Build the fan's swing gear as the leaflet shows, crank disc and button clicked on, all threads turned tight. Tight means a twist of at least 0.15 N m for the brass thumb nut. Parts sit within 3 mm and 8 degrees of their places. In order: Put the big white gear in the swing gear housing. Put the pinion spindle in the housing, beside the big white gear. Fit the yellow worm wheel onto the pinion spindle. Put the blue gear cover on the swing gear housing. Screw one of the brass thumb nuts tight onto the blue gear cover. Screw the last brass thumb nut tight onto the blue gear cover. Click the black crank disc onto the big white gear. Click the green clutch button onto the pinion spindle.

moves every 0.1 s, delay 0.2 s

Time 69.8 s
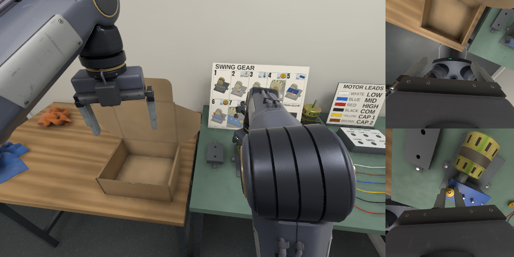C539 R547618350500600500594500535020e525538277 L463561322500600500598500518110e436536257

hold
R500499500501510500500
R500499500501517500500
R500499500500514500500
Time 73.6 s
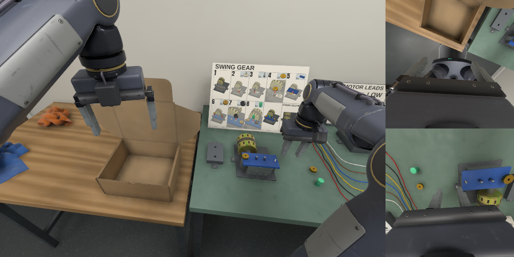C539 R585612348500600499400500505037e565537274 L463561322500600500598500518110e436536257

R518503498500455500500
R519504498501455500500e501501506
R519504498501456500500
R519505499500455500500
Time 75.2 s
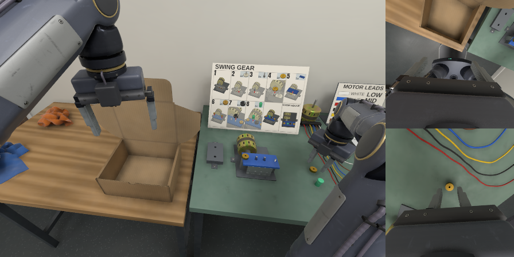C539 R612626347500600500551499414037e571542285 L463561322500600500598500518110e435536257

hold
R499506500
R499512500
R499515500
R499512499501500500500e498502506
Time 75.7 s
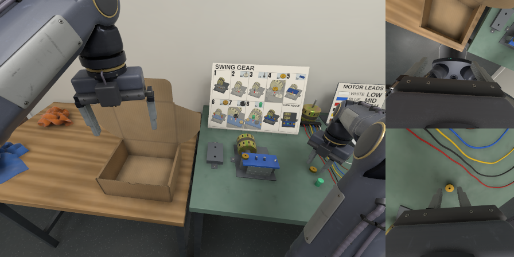C539 R612628347500600500551499414037e571542286 L463561322500600500598500518110e436536257

R499507499
R499503499
hold
hold
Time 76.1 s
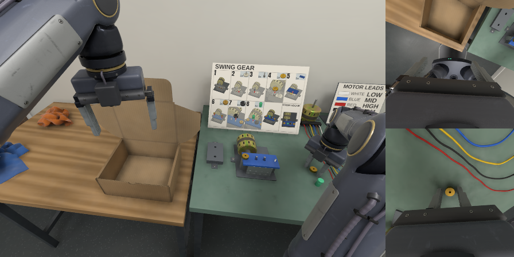C539 R612632347500600500551500414037e570543288 L463561322500600500598500518110e436536257

R499498499500500500463
hold
hold
R500499499
hold
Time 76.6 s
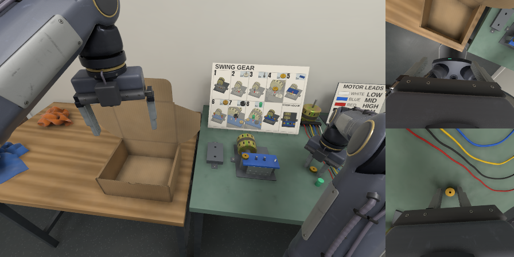C539 R612632347500600500551500414037e570543288 L463561322500600500598500518110e436536257

hold
hold
hold
R498492499500499500500
R495484499500498500500
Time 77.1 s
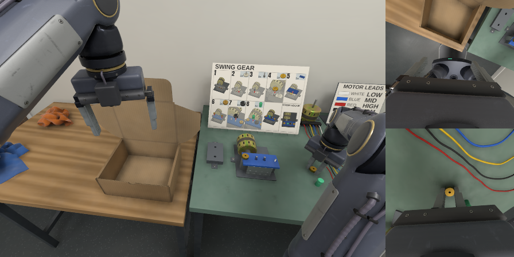C539 R612632347500600500551500414022e570543288 L463561322500600500598500518110e436536257

R486475499500493500500
R475471498500487500500
R465471498500482500500
R460474497500480500500
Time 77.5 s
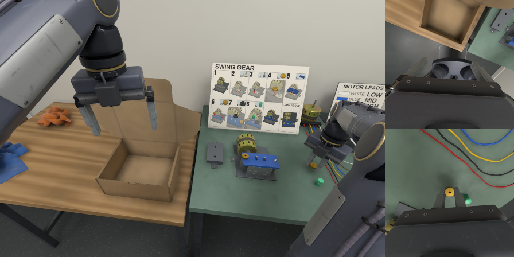C539 R608625347500600500557500418022e570542285 L463561322500600500598500518110e435536257

R458478498500479500500
R457481498500478501500
R457484498499478501500
R458487498500478500500
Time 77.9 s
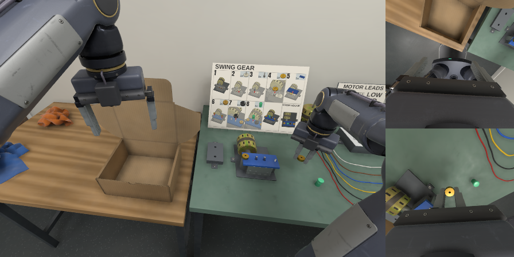C539 R592615347501600500578500438022e571539274 L463561322500600500598500518110e436536257

R463492498500481500500
R471496498500485500500
R482502498500491501500
R491506499500496501500
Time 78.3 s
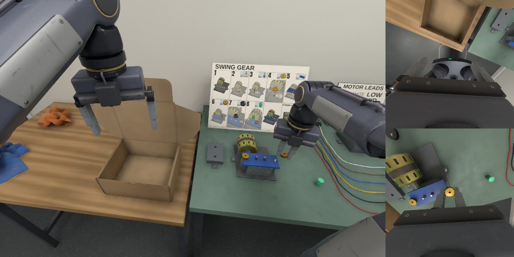C539 R576611346500600500593500463022e571538270 L463561322500600500598500518110e436536257

hold
hold
R500499499
hold
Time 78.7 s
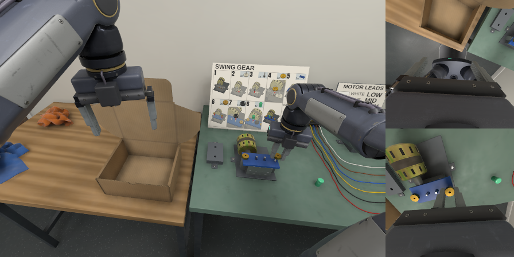C539 R572613346500600500595500468022e571538270 L463561322500600500598500518110e436536257

R499500499
R499501499
R499503499
R500504499
R500504499
R500504499500499499500
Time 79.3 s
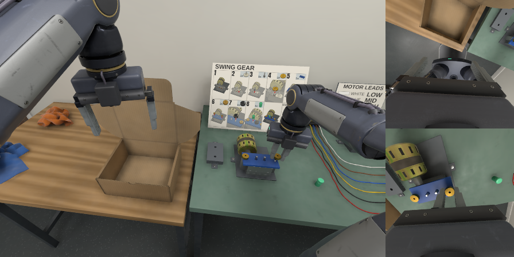C539 R572614346500600500595500468022e571538270 L463561322500600500598500518110e436536257

R500504499
R499504499
R500503499
R500499499
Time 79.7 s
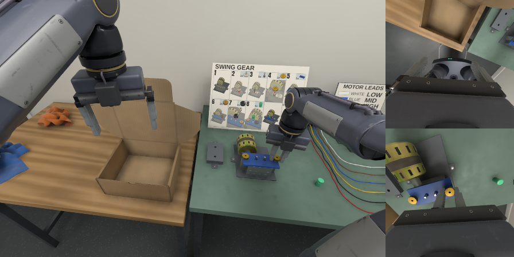C539 R572616346500600500595500469022e571538270 L463561322500600500598500518110e436536257

hold
hold
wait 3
R500499499501525500500
R500500499501550500500
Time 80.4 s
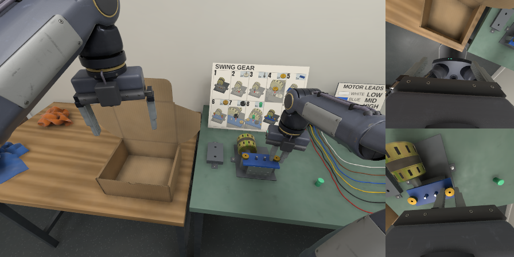C539 R572616346500600500595500469022e571538270 L463561322500600500598500518110e436536257

R500500499500563500500
R500500499500563501500
R500500499500563501500
R500500499500562500500
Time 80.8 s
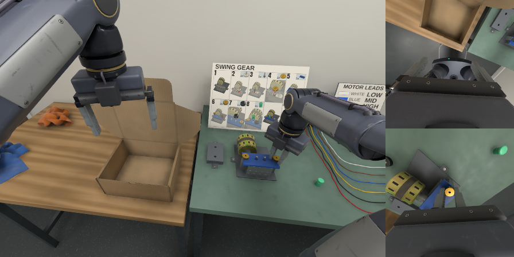C539 R572616347500600500554500416022e571538271 L463561322500600500598500518110e436536257

R501500499500563500500
R501500498500564500500
R501500498500564500500
R501500498500564500500
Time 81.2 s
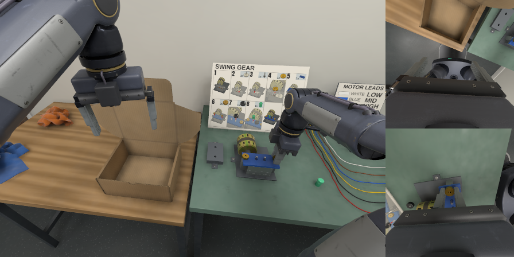C539 R572616347500600500469500405022e570538271 L463561322500600500598500518110e436536257

R500500498500564500500
R500500497500564500500
R500500497500563500500
R500500497499564500500
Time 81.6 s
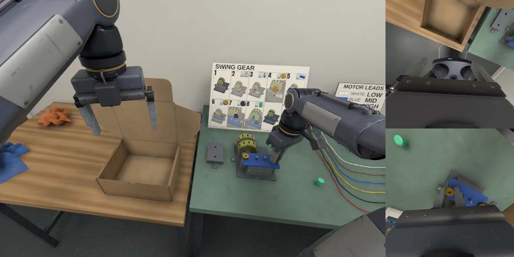C539 R572616347500600501406500465022e570538271 L463561322500600500598500518110e436536257

R500500497499564500500
R500500497499564500500
R499500497500563501500e495499501
R499500497500562501500
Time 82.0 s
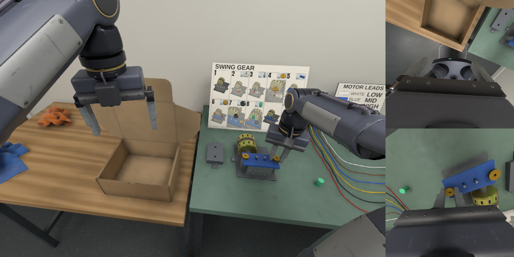C539 R573616347500600501415500553022e570538271 L463561322500600500598500518110e436536257

R499500497500563500500
R499500498500564500500
R499500498500564501500
R499500498500563501500
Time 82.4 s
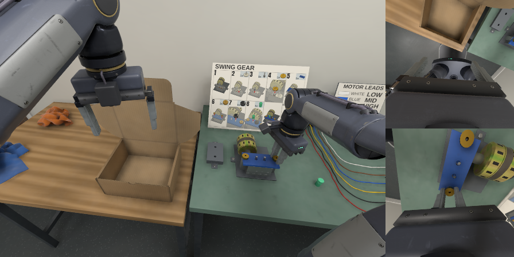C539 R573616347501600501487500599022e568537271 L463561322500600500598500518110e436536257

R499500498500563501500
R499500498500563500500
R499500499500562500500
R499500499500559500500
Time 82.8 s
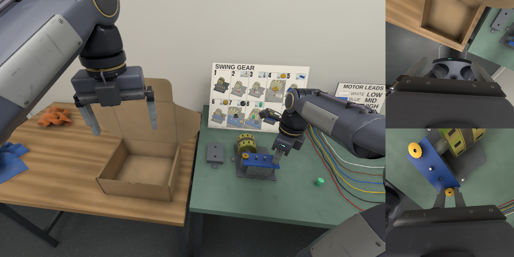C539 R573616347500600500570500571022e567537271 L463561322500600500598500518110e436536257

R499500499500543500500
R499501499500525500500e487497503
R499501499500516500500e474495505
R500500499500513500500e466495507
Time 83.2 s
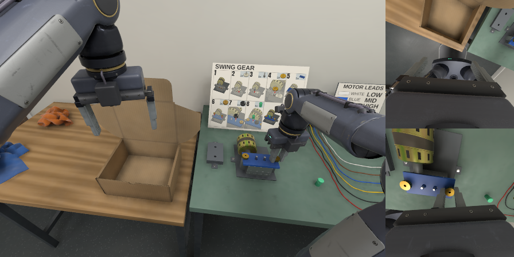C539 R572616346500600500600500508022e567537271 L463561322500600500598500518110e436536257

R500500499500513500500e465496508
R500500499500513500500e465498509
R500500499500513500500e466500510
R500500499500514500500e466502511
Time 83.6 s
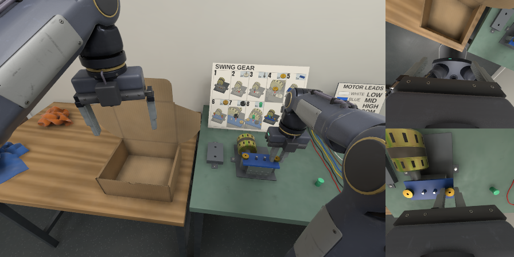C539 R572617346500600500599500488022e555535273 L463561322500600500598500518110e436536257

R500500499500513499510e467503512
R500500499500491499500e471504512
R500500499500462500500e489502505
R500500499500443500500
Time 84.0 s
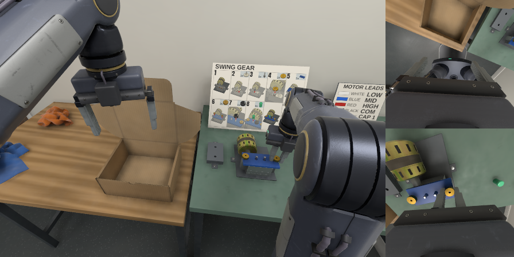C539 R572617346500600500597500476021e539536279 L463561322500600500598500518110e436536257

R500500499500437500500e538496486
R500500499500435500500
R499500499500436500500
R499500500500437500500
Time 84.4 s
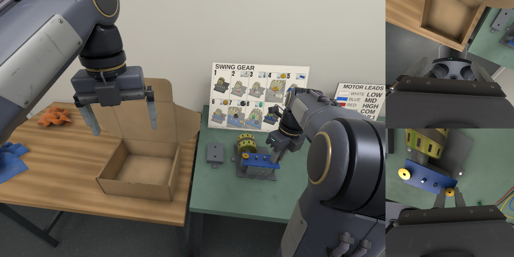C539 R573616346500600500588500548021e545535276 L463561322500600500598500518110e436536257

R499499500500437500500
R500499499500437500500
R500499499500437500500
R500499499500436500500
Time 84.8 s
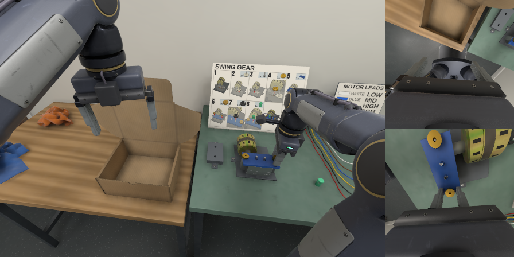C539 R572617347500600500517500598032e558536273 L463561322500600500598500518110e436536257

R500499499500437500500
R500499499500438500500
R500499499500437500500
R499499499500436500500
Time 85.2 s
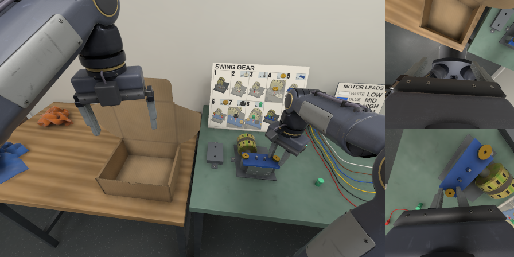C539 R572617347500600500434500575032e564537271 L463561322500600500598500518110e436536257

R499499499500437500500
R500499499500437499500
R500499499500437499500
R499500499500437500500
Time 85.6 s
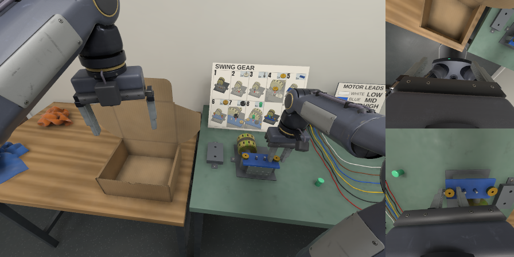C539 R572616347500600500400500495032e566537271 L463561322500600500598500518110e436536257

R499500499500436500469
R500499499500438500500
R500499499500438500500
R500499499500474500500e497499501
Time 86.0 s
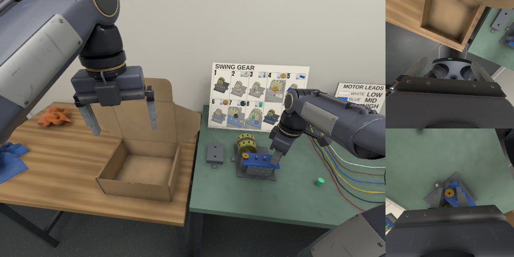C539 R572617347500600500443500418032e568537271 L463561322500600500598500518110e436536257

R499499498500520500500
R499499498500552500500
R499499498500562500500
R499499498500563500500
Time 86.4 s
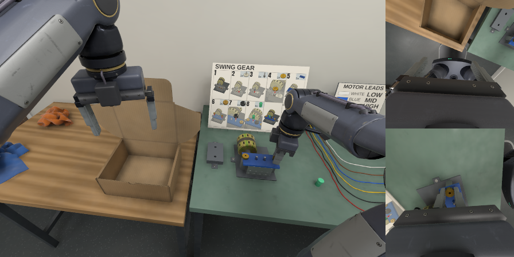C539 R572617347500600500445500417020e568537271 L463561322500600500598500518110e436536257

R499499498500564500500
R499499498500565500500
R500499499500565500500e493498502
R500499499500564500500
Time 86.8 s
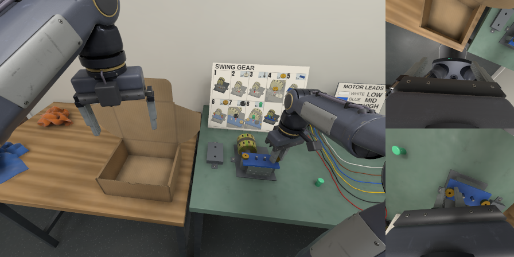C539 R572617347500600500402500479020e567537271 L463561322500600500598500518110e436536257

R500499499500565500500
R500499498501563500500
R500499498501563500500
R500499498500563500500e489498502
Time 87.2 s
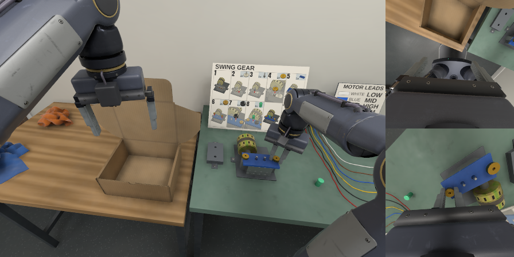C539 R572617347500600500424500565020e565537272 L463561322500600500598500518110e436536257

R500499498500563500500
R500499498500563500500
R500499498500564500500
R500499498501563500500e480498505
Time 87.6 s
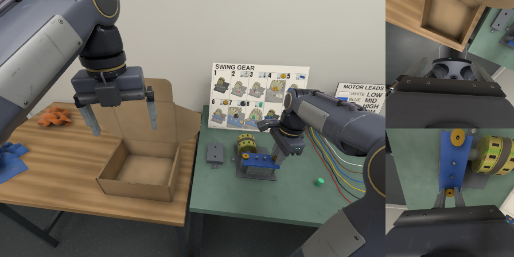C539 R572617347500600500503500600020e561536272 L463561322500600500598500518110e436536257

R500499498501564500500
R500499498500562500500
R500499498500563500500
R500500498500563500500e455505517
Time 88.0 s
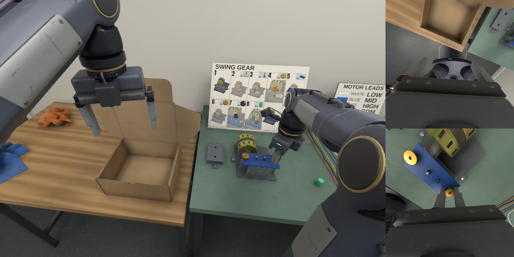C539 R572617347500600500580500560020e554535274 L463561322500600500598500518110e436536257

R500500497500562500500e434514529
R500499498500546500500e440517530
R500499498499522499500
hold
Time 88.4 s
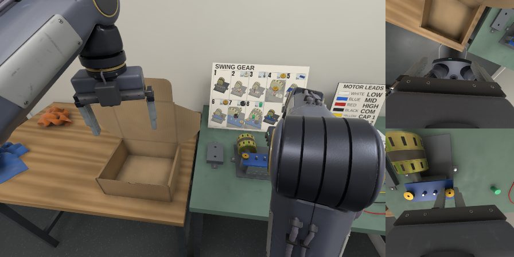C540 R572617347500600501597501476020e535537281 L463561322500600500598500518110e436536257

hold
R500499498500475500511e502499499
R500499498500450500500
R500499498499438499500e535488482
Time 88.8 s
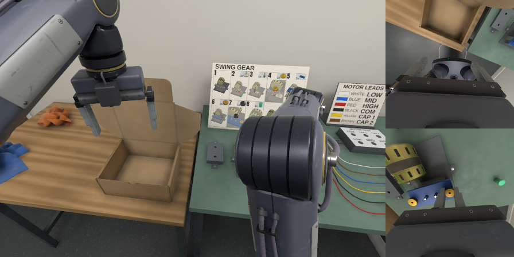C539 R572617347500600501595500470020e527540285 L463561322500600500598500518110e436536257

R500499498499435499500
R499499499500435500500
R500500499500437500500
R500500499500437500500
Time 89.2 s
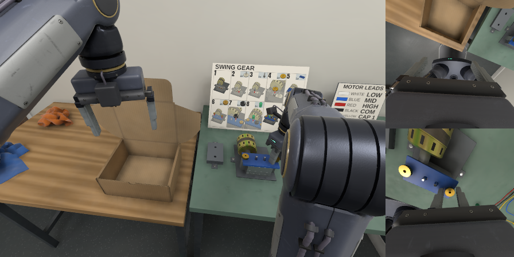C539 R573617347500600500585500553031e538536279 L463561322500600500598500518110e436536257

R500499499500438500500
R500499499500437500500
R500499499500438500500
R499499499500437500500
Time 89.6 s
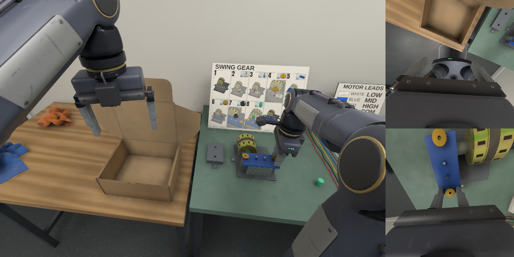C539 R573617347500600500499500600031e557535273 L463561322500600500598500518110e436536257

R499499499500438500500
R499499499500437500500
R500499499500437500500
R500499499500438500500
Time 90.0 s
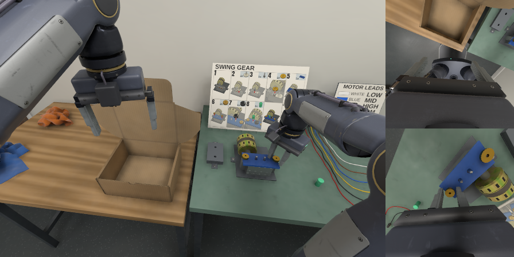C539 R572617347500600500421500561031e563536271 L463561322500600500598500518110e436536257

R500499499500436499500
R499500499500436499500
R499500499500436500500
R500499499500437500500
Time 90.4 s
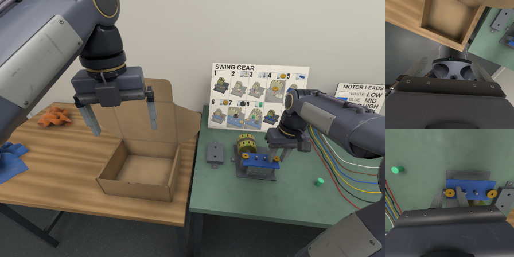C539 R572617347500600500403500477031e566537271 L463561322500600500598500518110e436536257

R500499499500437500500
R500499499500437499500
R500499499500438499469
R499499499500437500500
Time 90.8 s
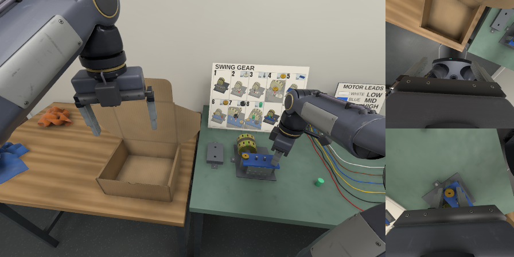C539 R573617347500600500448500415031e567537271 L463561322500600500598500518110e436536257

R499499499500445500500
R500499499500486500500e496500501
R500499498500532500500
R500499498500558500500
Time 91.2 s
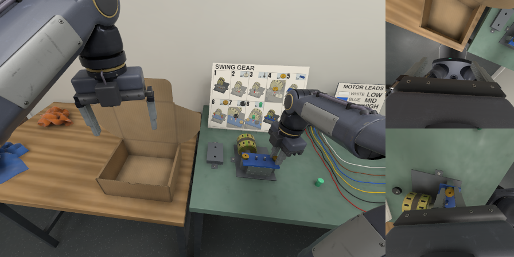C539 R572617347500600500524500403021e569538271 L463561322500600500598500518110e436536257

R500499498500563500500
R500499498500565500500
R500499498500565500500
R500499498500564500500
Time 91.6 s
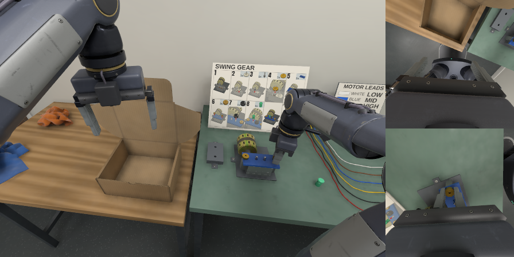C540 R572617347500600500449500414020e567537271 L463561322500600500598500518110e436536257

R500499498500565500500
R500499498500565500500e493498501
R500499498500564500500
R500499498500565500500
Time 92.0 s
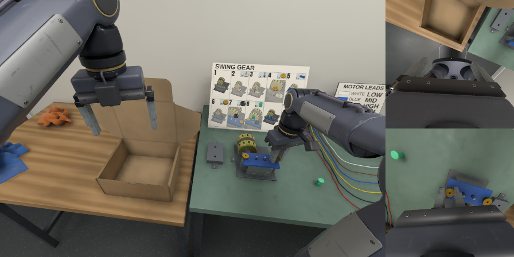C539 R572617347500600500400500497020e565537271 L463561322500600500598500518110e436536257

R500499498500564500500e491498501
R499499498500564500500
R499499498500564500500
R499499498501564500500e486498502
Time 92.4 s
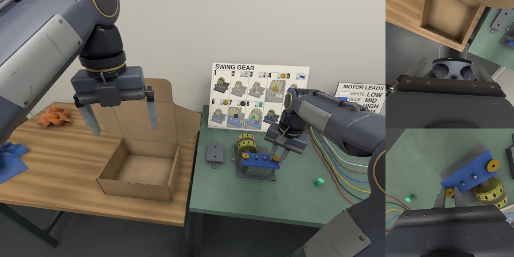C539 R573617347500600500428500569020e563536272 L463561322500600500598500518110e436536257

R499499498501563500500
R499499498500565500500
R499499498500564500500
R499499498500565500500
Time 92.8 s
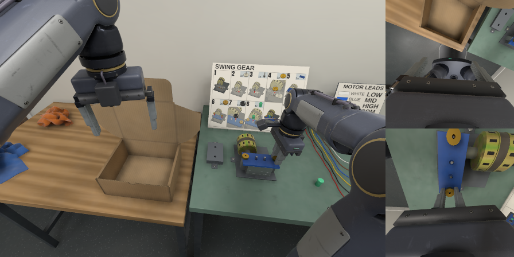C539 R573617347500600500519500598020e555535273 L463561322500600500598500518110e436536257

R499499498500564500500e461502513
R499499498500564500500
R499499498500564500500
R500499498500563500500
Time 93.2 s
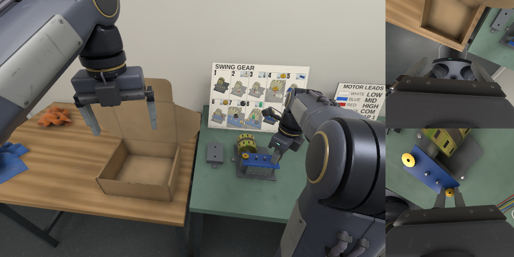C539 R572617347500600500584500555020e545535277 L463561322500600500598500518110e436536257

R500499498500556500511
R500499499500513499500e485506509
R500499499500467499500
R500499499500442500500
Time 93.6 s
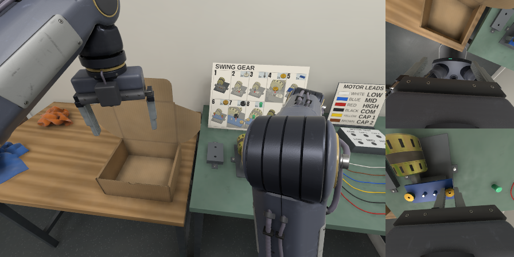C540 R573617346500600501598500478023e529539284 L463561322500600500598500518110e436536257

R500500498499437500500
R500500499500437500500
R500499500500438500500
R500499499500438500500
